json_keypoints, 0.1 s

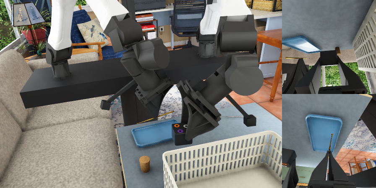R 371 -14 810, -3 48 -88, -100 -8 -2, 3. L 492 40 824, -10 -75 -65, 99 -13 -1, 44. Camera 907 -135 1163, -88 14 -46, 20 98 -8
{"right": {"points": [373.7, -71.7, 915.4, 381.9, -13.2, 810.3, 359.3, -15.1, 809.9]}, "left": {"points": [503.8, 130.4, 902.9, 523.3, 36.4, 824.1, 459.9, 44.5, 824.6]}}

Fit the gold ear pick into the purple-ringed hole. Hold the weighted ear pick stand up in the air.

{"right": {"points": [372.7, -75.3, 916.7, 378.0, -16.7, 811.6, 358.0, -16.8, 812.5]}, "left": {"points": [502.3, 132.5, 903.2, 516.6, 39.1, 824.4, 463.5, 46.0, 824.9]}}
